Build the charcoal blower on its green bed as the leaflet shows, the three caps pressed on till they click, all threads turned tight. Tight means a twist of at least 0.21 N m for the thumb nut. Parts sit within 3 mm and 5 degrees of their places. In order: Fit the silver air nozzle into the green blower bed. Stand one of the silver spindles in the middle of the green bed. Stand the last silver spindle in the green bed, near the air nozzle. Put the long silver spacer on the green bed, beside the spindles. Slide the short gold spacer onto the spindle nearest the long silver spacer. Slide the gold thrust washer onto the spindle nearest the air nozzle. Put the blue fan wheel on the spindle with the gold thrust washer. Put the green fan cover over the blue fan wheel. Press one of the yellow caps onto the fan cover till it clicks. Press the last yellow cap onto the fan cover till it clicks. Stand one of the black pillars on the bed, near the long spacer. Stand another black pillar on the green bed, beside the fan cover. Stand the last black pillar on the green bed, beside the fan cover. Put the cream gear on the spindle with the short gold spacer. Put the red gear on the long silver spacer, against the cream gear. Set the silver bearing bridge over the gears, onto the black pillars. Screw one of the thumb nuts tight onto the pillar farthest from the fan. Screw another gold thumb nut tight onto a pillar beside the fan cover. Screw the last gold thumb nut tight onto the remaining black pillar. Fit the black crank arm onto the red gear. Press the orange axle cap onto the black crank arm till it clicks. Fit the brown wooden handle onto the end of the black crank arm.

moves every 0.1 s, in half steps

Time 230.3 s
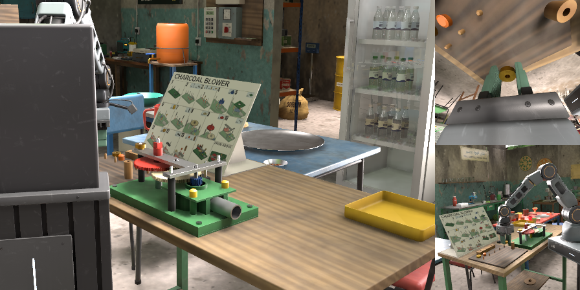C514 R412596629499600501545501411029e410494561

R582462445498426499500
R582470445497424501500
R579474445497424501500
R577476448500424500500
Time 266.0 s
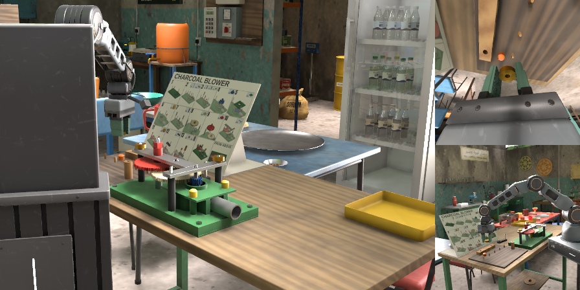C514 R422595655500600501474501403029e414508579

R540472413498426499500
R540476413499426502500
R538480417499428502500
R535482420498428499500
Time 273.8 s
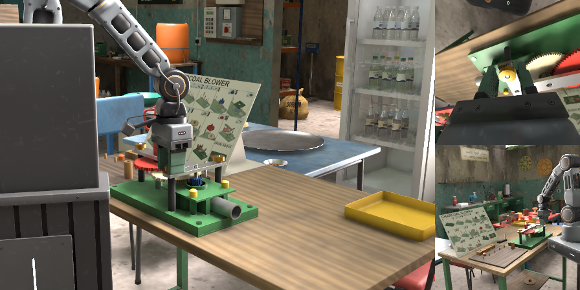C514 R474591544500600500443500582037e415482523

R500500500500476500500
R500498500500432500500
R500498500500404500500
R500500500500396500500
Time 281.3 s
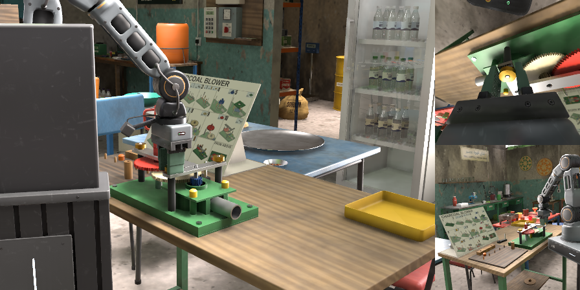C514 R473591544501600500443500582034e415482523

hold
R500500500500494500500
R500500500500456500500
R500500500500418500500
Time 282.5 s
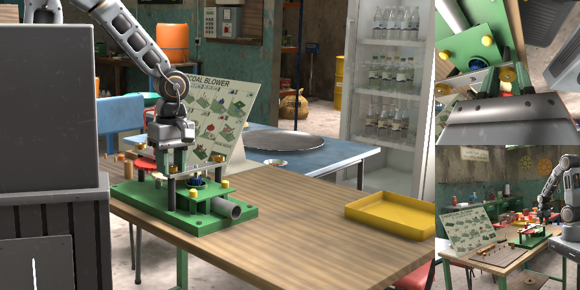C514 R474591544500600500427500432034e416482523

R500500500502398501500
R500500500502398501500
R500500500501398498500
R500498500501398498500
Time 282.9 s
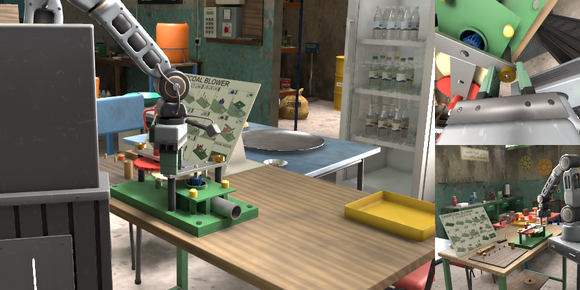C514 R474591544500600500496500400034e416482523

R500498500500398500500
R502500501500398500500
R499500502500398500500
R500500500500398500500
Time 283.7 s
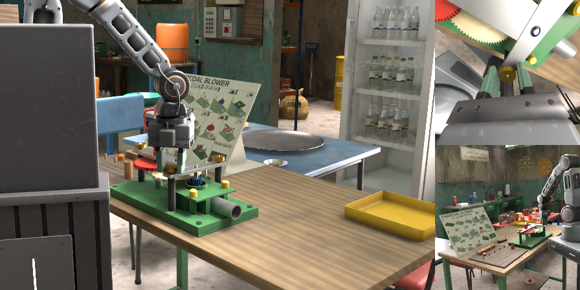C514 R474591544500600501600500496034e416482523

R500500500501398498500
R500500500500398500500
R500500500500398500500
R500500500500398500500
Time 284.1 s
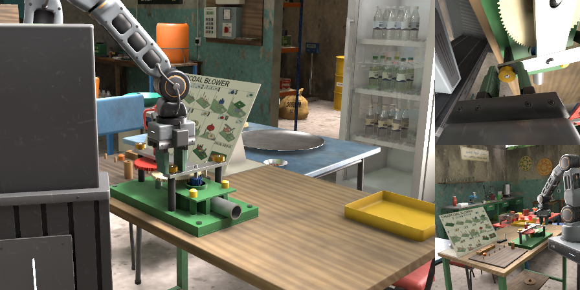C514 R474591544500600500573500568034e416482523

R498500499500398500500
R500500500501406498500
R500500500501442498500
R500500500500480500500
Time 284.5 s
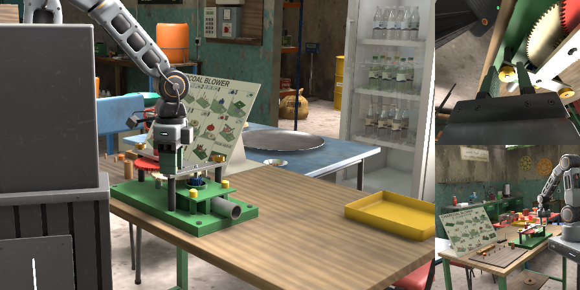C514 R473591544501600500517500598034e415482523

hold
R500500500500500500493
hold
hold
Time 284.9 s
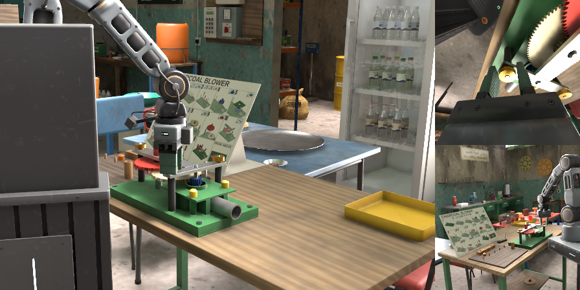C514 R473591544501600500516500599032e415482523

hold
R500500500500502500493
hold
R500500500500508500493
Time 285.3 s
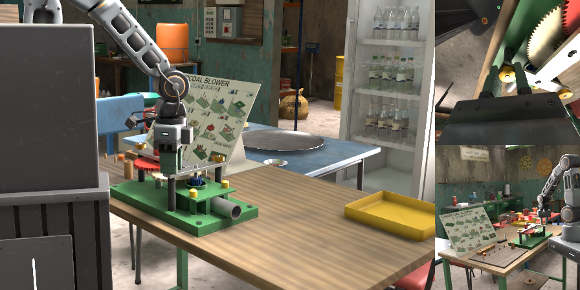C514 R473591544501600500517500598027e415482523

R500500500500544500500
R500500500500582500500
R500500500500598500500
R500500500500602500500
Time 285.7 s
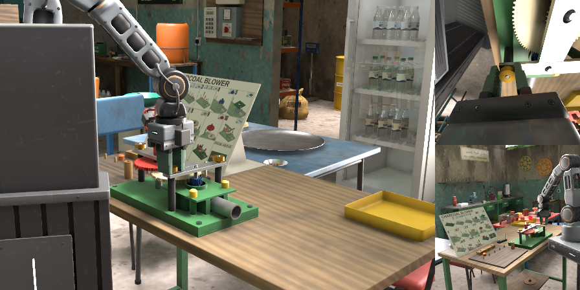C514 R473591544501600500571499570027e415482523

R500500500499602502500
R500500500499602502500
R500500500499602502500
R500500500499602502500
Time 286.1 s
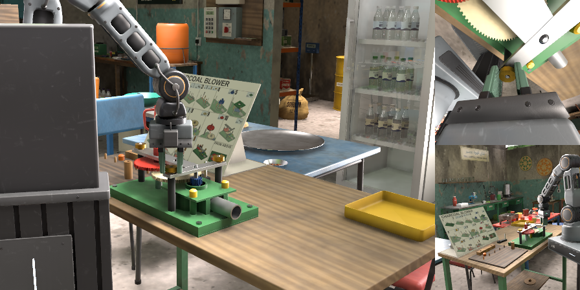C514 R473591544501600501600499499027e415482523

R500500500499602502500
R500500500499602502500
R500500500499602502500
R500500500499602502500
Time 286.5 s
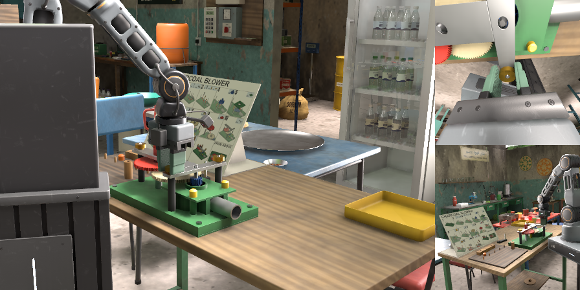C514 R474591544501600500570500429027e415482523

R500500500499602502500
R500500500499602502500
R500500500500602500500
R500500500500602500500
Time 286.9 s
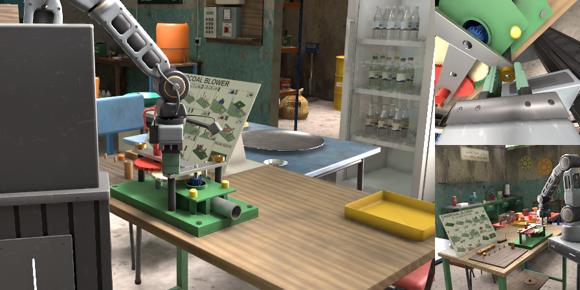C514 R474591544500600500499500400027e416482523

R500500500500602500500
R500500500500602500500
R500500500499602502500
R500500500499602502500
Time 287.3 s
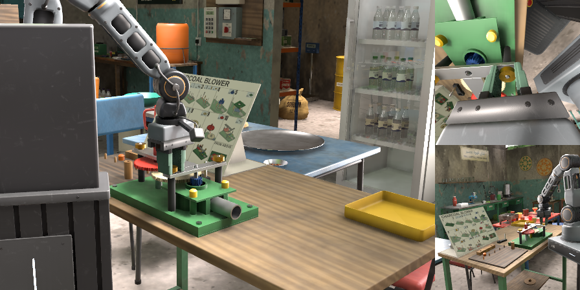C514 R473591544500600501428501430027e416482523

R500500500499602502500
R500500500499602502500
R500500500499600502500
R500500500499600502500
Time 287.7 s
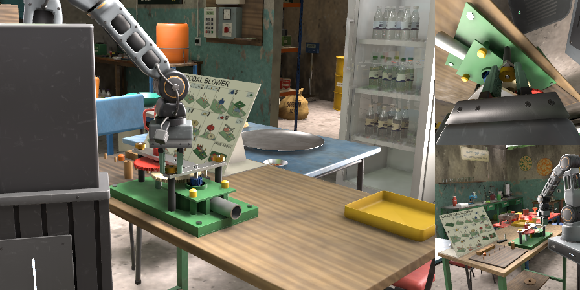C514 R473591544501600501400501501027e415482523

R500500500499602502500
R500500500499602502500
R500500500499602502500
R500500500499596502500
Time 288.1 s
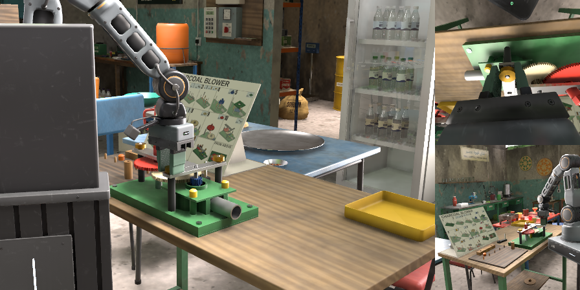C514 R473591544501600501430500571027e415482523

R500500500499558502500
R500500500499520502500
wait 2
R500500500500500500510
R500500500500500500507
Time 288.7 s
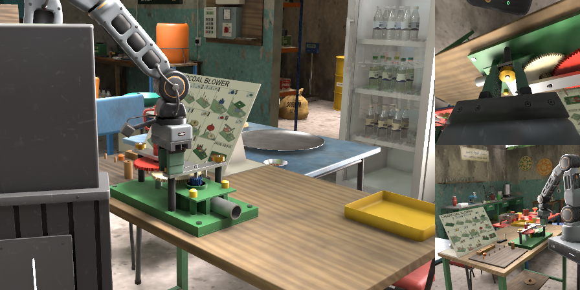C514 R473591544501600500443500582027e416482523

hold
hold
R500500500500492500500
R500500500500456500500
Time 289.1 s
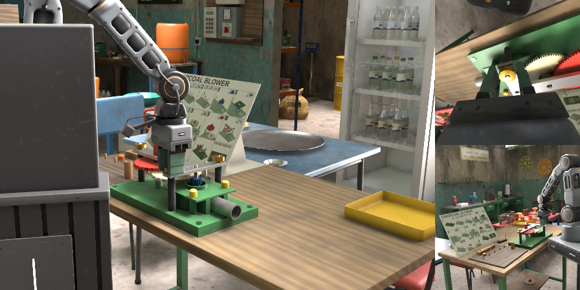C514 R473591544501600500441500581034e416482523

R500500500500418500500
R500500500500402500500
R500500500502398501500
R500500500502398501500
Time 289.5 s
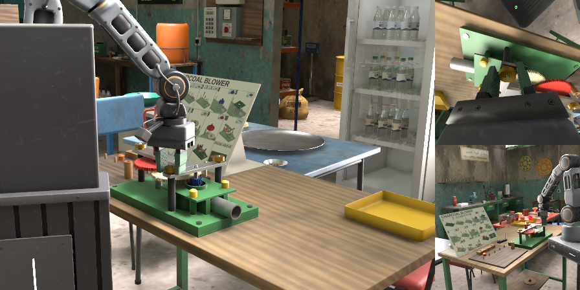C514 R473591544500600500403500524034e416482523

R500500500500398500500
R500500500500398500500
R500500500500398500500
R500500500501398498500
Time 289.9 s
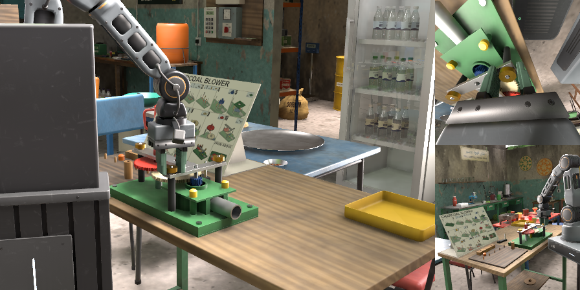C514 R474591544500600500415500448034e416482523

R500500500503398499500
R500500500502400501500
R502500501500400500500
R502500501500398500500
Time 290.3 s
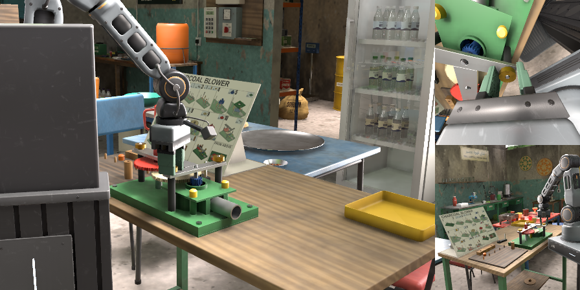C514 R474591544500600501476501403034e416482523

R500498500500398500500
R500498500500398500500
R500500500500398500500
R500502500500398500500
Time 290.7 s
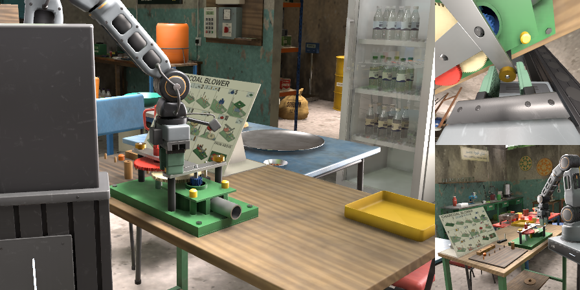C514 R474591544500600500552500415034e416482523

R500500500501398498500
R499500502503398499500
R500500500500406500500
R500500500500442500500
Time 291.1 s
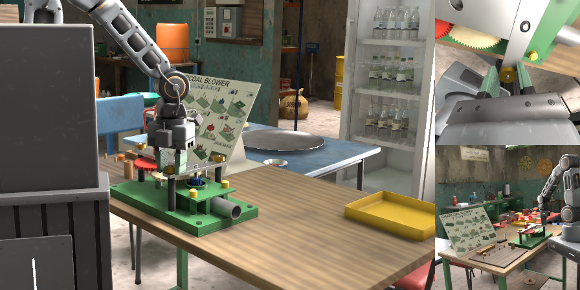C514 R474591544500600500597500474034e416482523

hold
hold
R500500500500500500493
hold
hold
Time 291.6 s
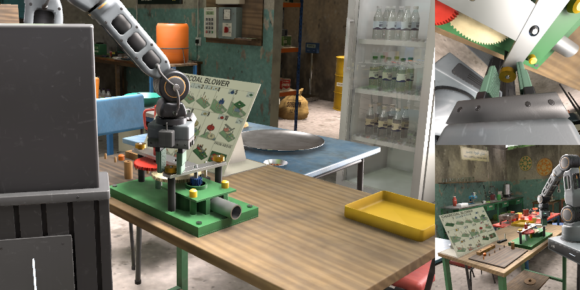C514 R474591544500600501599500483034e416482523

hold
R500500500500500500493
hold
R500500500500508500493
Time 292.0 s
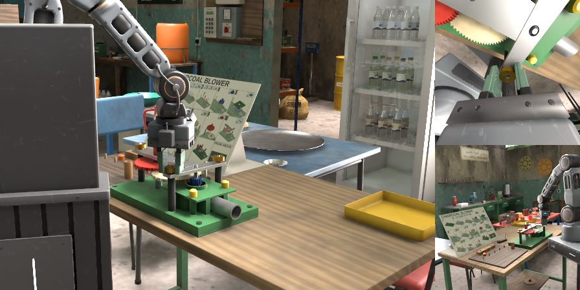C514 R474591544500600501599500483027e416482523

R500500500500542500500
R500500500499578502500
R500500500499592502500
R500500500499594502500
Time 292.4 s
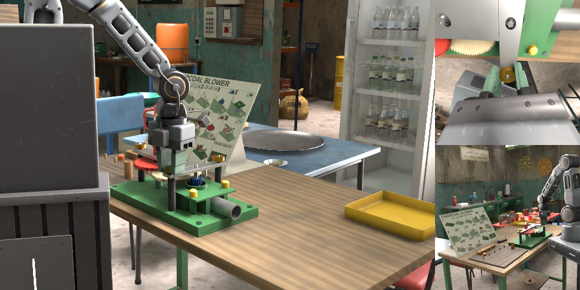C514 R474591544500600501578500438027e416482523

R500500500499596502500
R500500500499596502500
R500500500499596502500
R500500500499596502500
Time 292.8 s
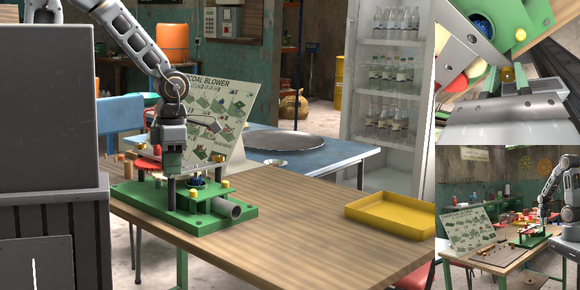C514 R474591544500600501516501401027e416482523

R500500500499596502500
R500500500499596502500
R499500502497596501500
R499500502497596501500
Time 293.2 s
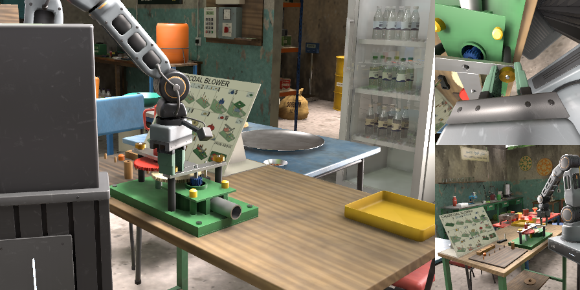C514 R474591544500600500445501416027e416482523

R499500502500596500500
R499500502500598500500
R499500502500598500500
R500500500500592500500
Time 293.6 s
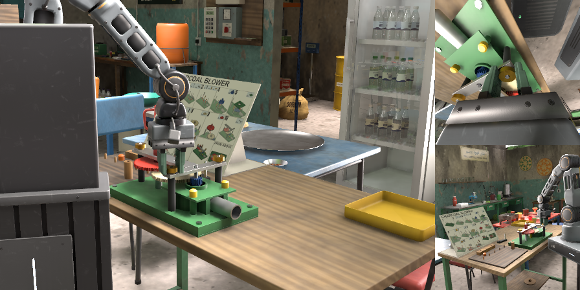C514 R473591544500600501404501474030e416482523

R500500500499558502500
R500500500500522500493
R500500500500506500493
hold
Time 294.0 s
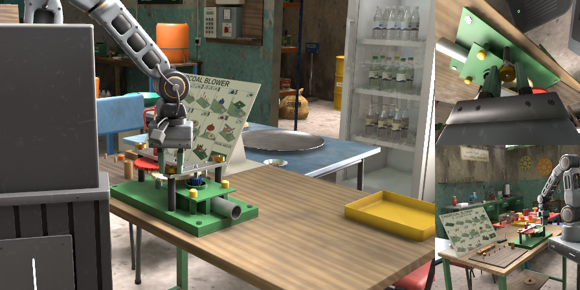C514 R473591544500600501400500500029e416482523

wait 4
R500500500500500500510
R500500500500500500507
hold
hold
